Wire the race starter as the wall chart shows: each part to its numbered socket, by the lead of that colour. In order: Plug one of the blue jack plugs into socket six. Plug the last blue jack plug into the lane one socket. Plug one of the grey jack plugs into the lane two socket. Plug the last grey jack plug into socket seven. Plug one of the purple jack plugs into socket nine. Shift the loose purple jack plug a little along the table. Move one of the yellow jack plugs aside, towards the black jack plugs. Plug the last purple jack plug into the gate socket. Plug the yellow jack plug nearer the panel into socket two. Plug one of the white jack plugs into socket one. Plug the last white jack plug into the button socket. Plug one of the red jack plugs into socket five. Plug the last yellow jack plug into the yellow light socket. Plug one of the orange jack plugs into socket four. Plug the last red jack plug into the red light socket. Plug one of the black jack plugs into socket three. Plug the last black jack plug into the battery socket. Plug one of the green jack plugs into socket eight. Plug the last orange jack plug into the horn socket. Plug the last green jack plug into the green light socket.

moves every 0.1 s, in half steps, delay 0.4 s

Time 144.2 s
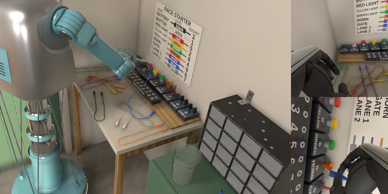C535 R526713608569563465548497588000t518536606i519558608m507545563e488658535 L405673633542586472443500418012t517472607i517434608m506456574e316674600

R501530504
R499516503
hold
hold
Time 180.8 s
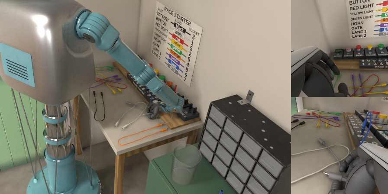C535 R526748560445583492485500599012t517528606i518566607m506544574e512660526 L426673629542586472445500417012t517472607i517434608m506456574e338674596

Rt500502500i500495500
hold
Rt500502500i500495500
Rt500503500i500495500
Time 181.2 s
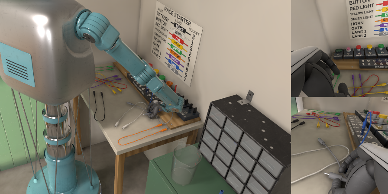C535 R526748560445583492485500599007t517532607i518562607m506544574e512660526 L426673629542586472445500417012t517472607i517434608m506456574e338674596

hold
Rt500500499i500498499
Rt501504497i501495497m500500498
Rt501508495i502492495m500500497
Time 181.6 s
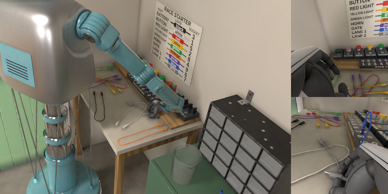C535 R526748560445583492485500599003t517534607i518558608m506544574e512660526 L426673629542586472445500417012t517472607i517434608m506456574e338674596

Rt501509496i502491496m500500497
R499500498500500500500m500500497
Rt501507496i501492496m500500497
Rt501509495i501491495m500500497
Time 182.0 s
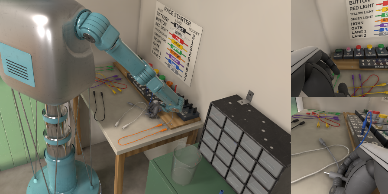C535 R526748560445583492485500599001t518535606i519557607m506544573e512660526 L426673629542586472445500417012t517472607i517434608m506456574e338674596

Rt500506497i500494497m500500497
Rt500504498i500495498m500500497
Rm500500497
Rt501505498m500500497
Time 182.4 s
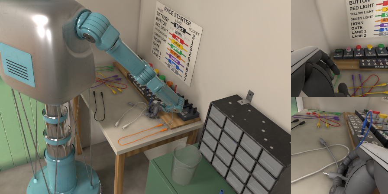C535 R526748560445583492485500599000t518535606i519556608m506544569e512660526 L426673629542586472445500417012t517472607i517434608m506456574e338674596

Rt501507497i501493497e502498492
R504496499t501509496i501492496m500501498e518492457
R503484498i502491495e531484420
R503462498t501511495i502490494e537472409
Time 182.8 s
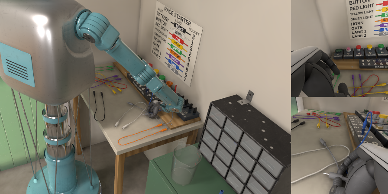C535 R526748560445583492485500599001t517534606i519556608m507544565e512660526 L426673629542586472445500417012t517472607i517434608m506456574e338674596

R513442501501500497500
R522432500503500486500t501509496i502491495
R529426500505498475500t501506497i501494497
R537420498508494464500
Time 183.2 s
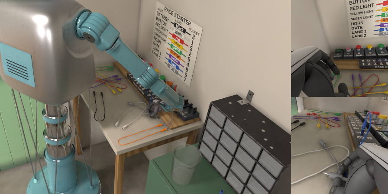C535 R526746560445583491485500599001t517535606i519556608m507545563e516658517 L426673629542586472445500417012t517472607i517434608m506456574e338674596

R549416499511494450500t500505498i500495497
R559418500514492441500
R561428498516492440500
R561442498518492440500
